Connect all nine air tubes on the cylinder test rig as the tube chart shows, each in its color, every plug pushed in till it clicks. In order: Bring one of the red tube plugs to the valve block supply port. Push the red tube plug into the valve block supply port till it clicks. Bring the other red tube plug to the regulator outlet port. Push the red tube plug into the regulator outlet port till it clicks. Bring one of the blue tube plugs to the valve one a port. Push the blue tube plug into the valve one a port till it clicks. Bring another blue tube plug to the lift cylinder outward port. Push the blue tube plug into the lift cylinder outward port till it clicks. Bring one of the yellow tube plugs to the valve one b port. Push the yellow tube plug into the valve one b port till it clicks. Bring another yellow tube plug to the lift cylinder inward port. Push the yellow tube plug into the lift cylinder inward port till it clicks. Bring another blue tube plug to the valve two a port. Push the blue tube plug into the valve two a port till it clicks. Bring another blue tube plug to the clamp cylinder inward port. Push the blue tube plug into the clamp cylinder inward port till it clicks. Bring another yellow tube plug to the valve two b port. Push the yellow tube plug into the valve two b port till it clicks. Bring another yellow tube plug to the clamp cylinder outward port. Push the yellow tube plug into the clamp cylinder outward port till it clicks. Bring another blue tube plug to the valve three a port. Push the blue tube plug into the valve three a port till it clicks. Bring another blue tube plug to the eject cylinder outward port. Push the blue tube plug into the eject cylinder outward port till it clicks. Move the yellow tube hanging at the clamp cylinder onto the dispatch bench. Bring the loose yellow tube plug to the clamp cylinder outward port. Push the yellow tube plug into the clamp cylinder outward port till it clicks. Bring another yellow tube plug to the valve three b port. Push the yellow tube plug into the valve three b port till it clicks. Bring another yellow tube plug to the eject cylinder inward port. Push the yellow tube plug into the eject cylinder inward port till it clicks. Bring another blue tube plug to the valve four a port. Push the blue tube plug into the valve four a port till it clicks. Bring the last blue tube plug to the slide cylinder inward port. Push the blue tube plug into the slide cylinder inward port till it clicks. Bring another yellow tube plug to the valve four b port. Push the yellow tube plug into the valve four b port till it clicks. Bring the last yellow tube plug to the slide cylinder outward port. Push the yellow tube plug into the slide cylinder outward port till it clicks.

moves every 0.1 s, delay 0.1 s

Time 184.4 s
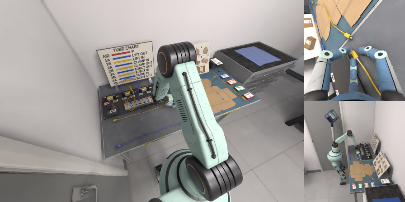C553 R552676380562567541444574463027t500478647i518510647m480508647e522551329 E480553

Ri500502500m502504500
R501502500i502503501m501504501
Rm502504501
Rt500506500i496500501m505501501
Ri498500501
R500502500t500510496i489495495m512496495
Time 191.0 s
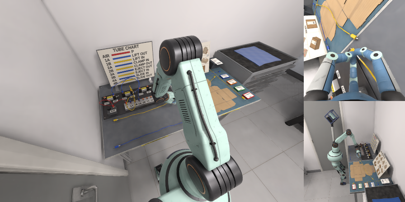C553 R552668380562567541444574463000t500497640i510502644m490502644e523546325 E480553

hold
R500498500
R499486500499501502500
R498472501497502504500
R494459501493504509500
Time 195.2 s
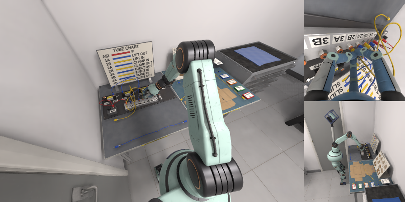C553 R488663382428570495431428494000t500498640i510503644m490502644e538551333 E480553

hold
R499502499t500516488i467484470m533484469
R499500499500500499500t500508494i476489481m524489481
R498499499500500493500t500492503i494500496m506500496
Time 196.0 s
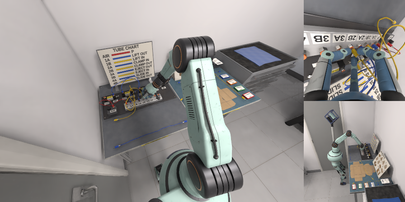C553 R487662382443582496418442494022t500481646i516509646m484509646e534547329 E480553

R495497499502500483500i501501500m498501500
R495497499501500483500m501499499
R495498500501500483500
R496499500501500484500i500499500m501499500
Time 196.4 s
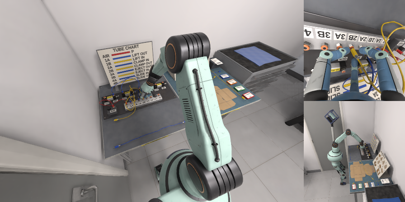C553 R486662382465593497407464493028t500479647i519511647m481512646e527543324 E480553

R497499500502500486500
R499500500501500491500
R499500500500500495500
hold
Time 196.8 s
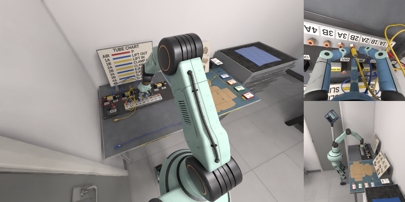C553 R486662382481598498402481493027t500479647i519511647m481511647e522543322 E480553

hold
hold
Rt500505500i496498500m504497500
hold
Rt500505500i496498500m504497500
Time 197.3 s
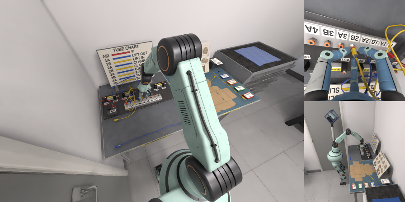C553 R486662382482598498402482493023t500481647i517510647m483510647e521543322 E480553

R500499500t500505500i495497500m505497500
Rt500505500
Rt500505500i495497500m505498500
Rt500505500i495497500m505497500
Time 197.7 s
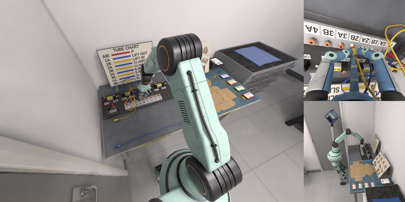C553 R486661382482598498402482493011t500487647i512507647m488507647e521543322 E480553

Rt500501499i498499499m502499499
Rt500513492i483490488m517490488
Rt500524484i469482474m530483474
Rt500531476i463479462m537479462
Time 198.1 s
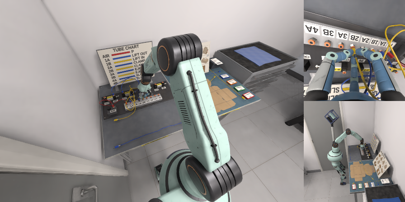C553 R486661382482598498402482493007t500490646i510506646m490505646e521543322 E480553

Rt500530477i463479464m536480464
hold
Rt500529479
Ri464479464
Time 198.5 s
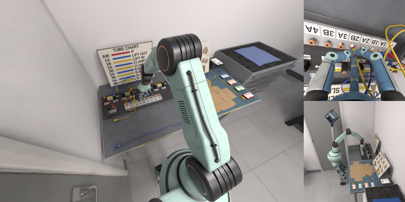C553 R486662382482598498402482493005t500491645i510506646m491505646e521544322 E480553

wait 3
R500499500
R501500500
R501502500
R501505500
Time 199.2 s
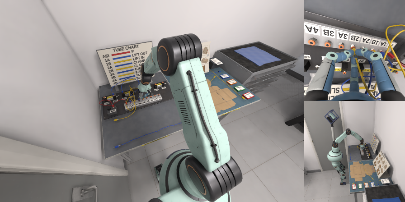C553 R486662382482598498402482493005t500491645i510506646m491505646e521544322 E480553

R500509500
R500512500
R500514500
R500513500
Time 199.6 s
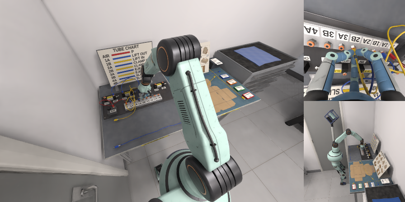C553 R486663382482598498402482493005t500491645i510506645m491506645e521544323 E480553

R500513500
R499513500500500499500
R499510500
R499505500
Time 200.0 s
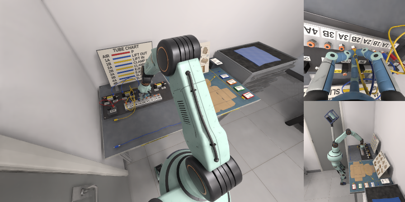C553 R486664383482598499402482493005t500492644i510506645m491506645e521545324 E480553

R499502500
R499500500
R500499500
R500499501
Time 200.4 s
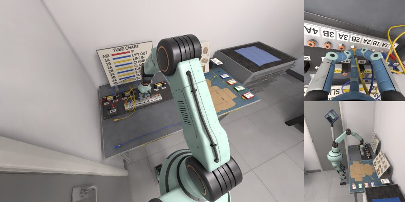C553 R486663382482598499402482493005t500491645i510506645m491505645e521544323 E480553

hold
R500499500
hold
Rt500516491i479488486m521488486
R500500500t500501500i499500500m501500500
Rt500498500i501501500m499501500
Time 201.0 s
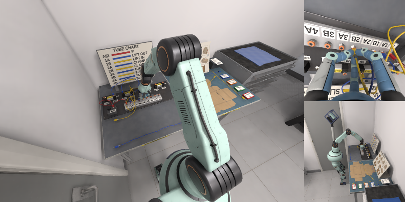C553 R486663382483598499402482493006t500490645i510506646m490506646e521544323 E480553

Rt500496499i503502499m497502499
Rt500492499i506503499m494503499
R500499500t500491500i507504500m492504500
R500495500t500494501i505503501m494503501
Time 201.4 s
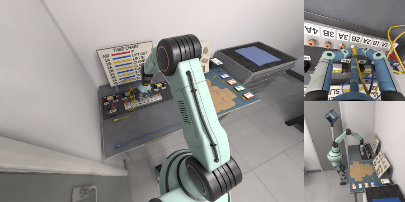C553 R486663382483598499402482493018t500484645i515508645m486508645e521544323 E480553

R500491500
R500484500t500499501
R500475500
R499463499
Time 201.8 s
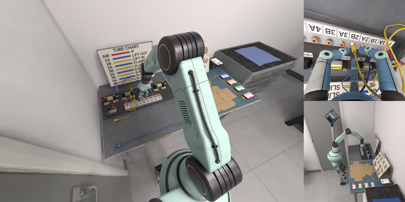C553 R486657382482598499402482493027t500479646i518511646m481511646e522542321 E480553

R498452496
R496450493500507498500
R493461490499518494500
R491473487498526491500
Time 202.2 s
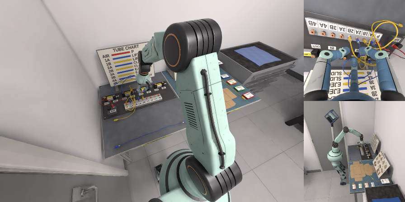C553 R485638380484599501401484500027t500479646i518511646m481511646e524533313 E480553

R488479485498530489500
R487485484497531489500
R486490483496531490500
R486494482495531491500
